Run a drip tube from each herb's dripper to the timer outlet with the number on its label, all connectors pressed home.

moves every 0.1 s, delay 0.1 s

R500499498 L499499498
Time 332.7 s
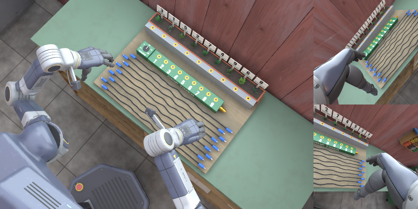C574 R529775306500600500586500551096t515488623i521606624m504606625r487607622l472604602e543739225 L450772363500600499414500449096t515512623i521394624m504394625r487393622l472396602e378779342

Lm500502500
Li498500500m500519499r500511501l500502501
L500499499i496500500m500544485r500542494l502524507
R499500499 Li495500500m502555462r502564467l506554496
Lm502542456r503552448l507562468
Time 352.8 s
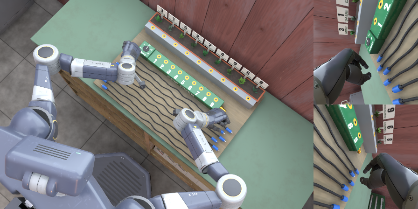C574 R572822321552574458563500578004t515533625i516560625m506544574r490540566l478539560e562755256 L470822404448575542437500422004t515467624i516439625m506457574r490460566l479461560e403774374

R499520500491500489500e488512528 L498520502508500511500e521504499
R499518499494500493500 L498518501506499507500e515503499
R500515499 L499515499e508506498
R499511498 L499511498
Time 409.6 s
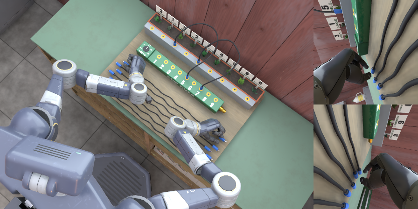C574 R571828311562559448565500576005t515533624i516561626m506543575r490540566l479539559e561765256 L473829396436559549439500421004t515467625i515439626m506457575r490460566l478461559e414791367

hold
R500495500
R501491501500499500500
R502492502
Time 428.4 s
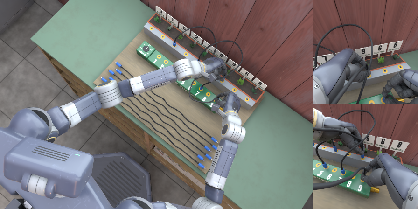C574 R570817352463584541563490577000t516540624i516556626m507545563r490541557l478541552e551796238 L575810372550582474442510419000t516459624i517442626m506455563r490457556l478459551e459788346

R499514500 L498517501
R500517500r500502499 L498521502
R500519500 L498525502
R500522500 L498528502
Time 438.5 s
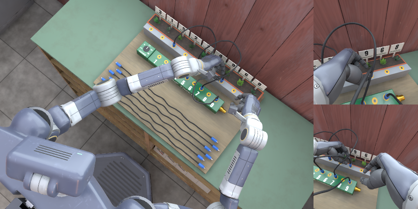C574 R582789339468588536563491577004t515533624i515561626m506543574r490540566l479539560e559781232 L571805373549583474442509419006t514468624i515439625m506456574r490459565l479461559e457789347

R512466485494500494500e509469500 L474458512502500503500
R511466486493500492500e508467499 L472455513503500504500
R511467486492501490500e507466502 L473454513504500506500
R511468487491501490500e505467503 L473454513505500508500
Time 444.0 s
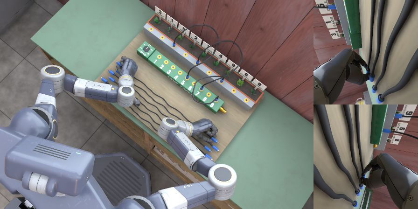C574 R565833312563558449563500578004t515533624i515560626m506543574r490540566l479539560e558766263 L465833395440559555432500426005t514467624i515439625m506456574r490460566l479461559e401797363

hold
hold
Rt501505500i501495500 Lt501496500i500505500
hold
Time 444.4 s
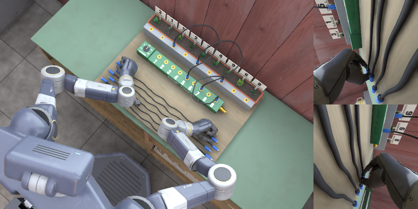C574 R565833312564558449563500578004t515533624i515561626m506543574r490540566l479539560e558766263 L465833395440558555433500426004t514467624i515439625m506456574r490460566l479461559e401797363

R500502499t501506500i501494500 Li501505500
Rt501503499i501495499 Lt501499500i501504499
Rt501508497i502491497m500500498r500501498l500500498 Lt501494498i501508497m500500499r500500499l500500499
Rt501512496i502487495m500500497r500500497 Lt502490497i502512496m500500497r500500497l501500497
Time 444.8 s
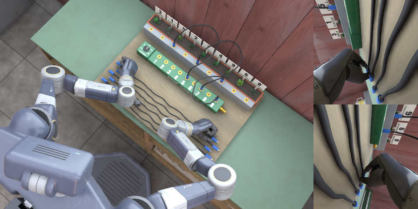C574 R565833312564558449563499578002t515534625i516559627m506543574r490540566l479539560e558766263 L465833395440558555433501426002t514465625i515440626m506456574r490460566l479461559e401797363

Rt501512496m500500497l501500497 Lt501489496i502513495
Rt501513496i502486495m500500497r500500497 Li502514496m500500497r500500497
Rm500500497r500500497l501500497 Lm500500497r500500497l501499498
Rm500500497r500500497 Lm500500497l501500498
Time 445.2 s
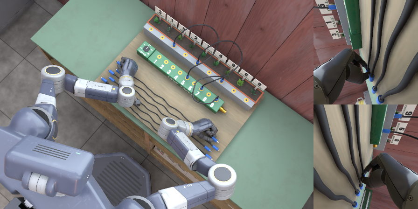C574 R565833312564558450563499578000t515536624i516558626m506543570r490540563l479539557e558766263 L465833395440558555433501426000t514464624i516441626m506456571r490460563l479461556e401797363

Rm500500497r500500497l500500498 Li502513495m500500497r500500497l500500498
R499502498t502516494i503482493m500500497r500500497l500500498 Lt502486495i503518493m500500497r500500497l500500498
R499500498t502517494i503481493m500500497l500500498 L500500498t502485495m500500497l500500498
R497495498500500502500m500500497r500501498l500501498 L500496497498500500500t502485495i503519493m500500497r500499498l500499498
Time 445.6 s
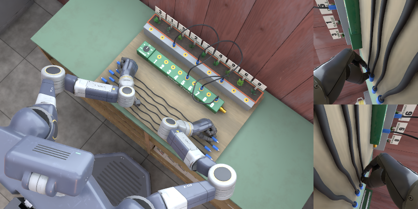C574 R565833312564558450563499578000t515536624i516558626m507544567r491540559l479539554e558766263 L465833395440558555433501426000t514463624i516441626m506456567r491460559l479461554e401797363

R494488498501500503500t502517494m500500497 L499490496498500499500m500500497
R488479499504500504500t502512496i503486495m500501498r499501498l500501499 L498481496497500496500t502486496i503515494m500500497r499499498l500499499
R481471499506500507500t502508498i502490497m500501498r499501499l500501499 L497473495495499493500t502491498i502509497r499499498l500499499e494493504
R475464500507500509500t501508498m500501499 L496466493493499491500t501492498i501507498m500499498e493492505
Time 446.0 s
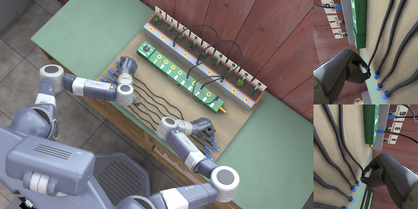C574 R561827312560564452562500578000t515536624i516558626m507544564r490541557l479541552e559763261 L465828394443563552432500426001t514465624i516443626m506456564r490459557l479459552e400796363

R470460500509500511500t501509497i501489496r500502499e504487492 L496461491491499489500m500499500r500498499
R468457500510500512500t501512496i501488495e503479495 L496459490490499488500t502490497i501508497
R469457501510501512500t502514495i502487495e501465500 L496458491490499488500t501491497i501508497e498498501
R470458505509501513500t503516495i503485495e498455502 L497458493490499488500t502490497i502510497e502495504
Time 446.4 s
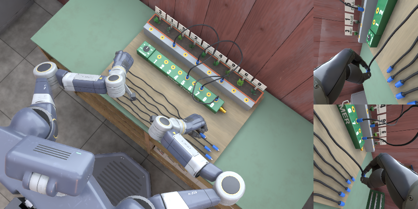C574 R548809313548579462562499578001t514535624i516557626m507545563r490543556l478541551e561756257 L464811390454579542434501425002t515465624i516442626m506455563r490458556l478459551e397793365

R471458510509500513500t503517494i503484494e495452501 L499458495490498488500t501491497i501509497e506491507
R474458514510500512500t503518494i503481493e494461499 L502458498490498488500t501492498i501508498m500500499e510488509
R476458518510501513500e495478500 L505459501490499487500e510485510
R477458521510501513500l500501499e497491503 L507459503490499487500e505476513
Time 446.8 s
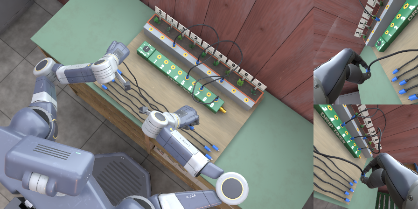C574 R535791319532591475562499578001t515536624i517557626m507545563r490543556l478541551e560737257 L465793388470591528435502424002t515465624i516442626m506455563r490457556l478459551e399790367

R478459523510500513500t503516495i502484494e497495507 L508459504490499488500m500500501e501467515
R479460524510500513500t502514496i501486495e496496509 L508459505490499488500e497465513
R479460524510500512500t502513496i501488495e495496510 L508460505490498487500e494466510
R480463526510500512500t502509497i501491497e494497513 L510462506489498487500e493467509
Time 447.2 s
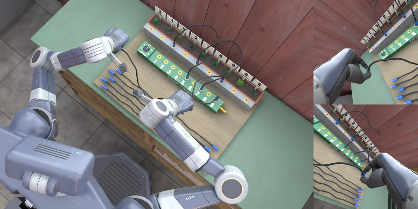C574 R525774330513599489563500578001t515535625i516557626m507545563r490543556l478542551e558734260 L469775390488599513437502422002t515465625i516442626m506455564r490457556l478459551e400777373

R483469530510500513500l500500501e494500514 L513466508489499487500e493470506
R487475536511500513500 L517471513490499487500e499478504
R490480542511500512500 L521476518490499487500t501491497i502509497e509489503
R492484546511500512500t502510497e492514524 L524481521490499487500t501492497i502508497e515497503
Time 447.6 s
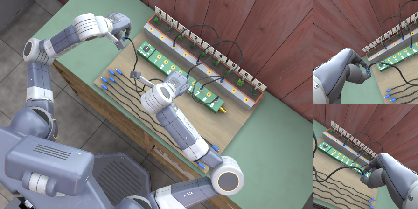C574 R517761346494600505563500578001t515535624i516558626m507545563r490543556l478542551e555733266 L477761394508600496439502421002t515465625i516442626m506455564r490457556l478459551e398763376

R494487547511500513500e491517525 L526485524491499487500i501508497
R494488547511501513500t503512497i502488496 L527486524491499487500t501490497i501509497
R494488547511501512500t503514496i502486495 L527487524490498487500t501488496i501511496m500500499
R493491547510500512500t503515495i502485494 L527490524491498488500t502486496i502512496l500499500
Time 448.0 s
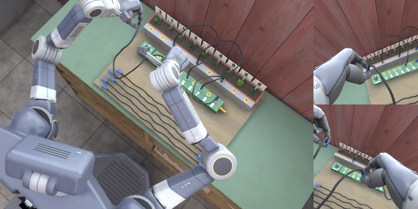C574 R513754368474595520563501578001t515535625i516558626m507545563r490543556l478542551e551739277 L489754405527594481440501420002t514465624i516442626m506455564r490457556l478459551e405762377

R494494547510500511500t503517494i502483493 L528495525492499489500t502485495i502514495
R495502546509500509500t503519494i503482493e485511519 L528502525493499490500t503483494i503516494
R497510544508501508500 L527511525495499492500t503483494
R498521537506501506500 L524520523496499494500
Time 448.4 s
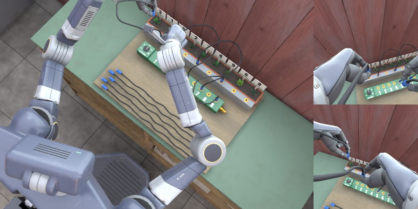C574 R510753390460586531563501578001t515536625i516557626m507545563r490543556l478542551e544743286 L502753416542586469442499419001t514464624i516442626m506455563r490457556l478458551e415761377

R498532528504500504500t503518493 L520529518497499495500
R499541518503500502500 L513536511499499497500
R499547508e500527500 L507541505
R499550502t503515495i503484494l501500499e502526497 L503544501500500499500t502488496i501512496
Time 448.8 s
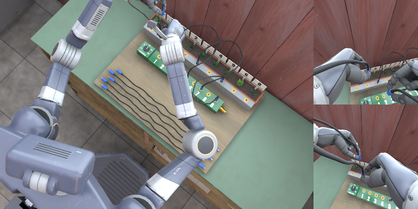C574 R509769402455582536563501578000t515536624i516558626m507545563r490543556l478542551e539753292 L510767424547582466442499418001t514464624i517442626m506455563r490457556l478458551e421766376

R500551499t503510497i502489496e503528493 L501545499t502493498i500508498
R501552498t502508498i501491497e501529494 L499546498
R501552498i501491497e499528494 L499546498
R500549498l500499501e497526495 L500543498
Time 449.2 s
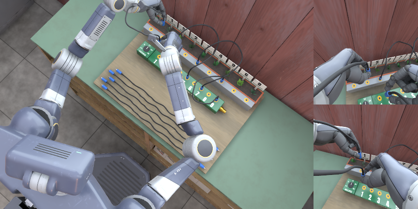C574 R509792402455582536563500578001t515535625i516558626m507545563r490543556l478542551e540765290 L510788424547581466442499418001t515464624i516441626m506455563r490457556l478458551e419779372

R500545498t502510497m500500501e496523496 L500538498
R500537498e496518497 L500531498
R500528498e496513498 L500524498
R500519498 L500516498
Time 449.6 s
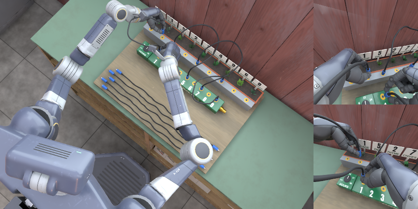C574 R509811402455582536563500578001t515535625i516558626m507545564r490543556l478541551e539775287 L510804424548581466442500418001t515465624i516442626m506455563r490457556l478458551e418788369

R500512498 L500510498
R499505498 L500504498
R499501498
hold
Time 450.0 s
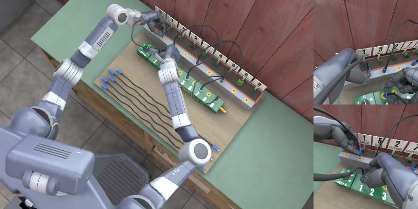C574 R509815402455582536563500578001t515535625i516558626m507545564r490543556l478541551e538778287 L510808424548581466442500418001t515465624i516442626m506455563r490457556l478458551e417790367

hold
hold
L500499499
hold
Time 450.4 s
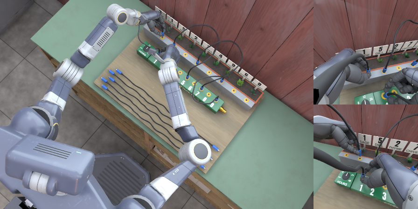C574 R509816402455582536563500578001t515535625i516558626m507545564r490543556l478541551e538778287 L510808424547581466442500418001t515465624i516442626m506455563r490457556l478458551e417790367

hold
hold
hold
hold
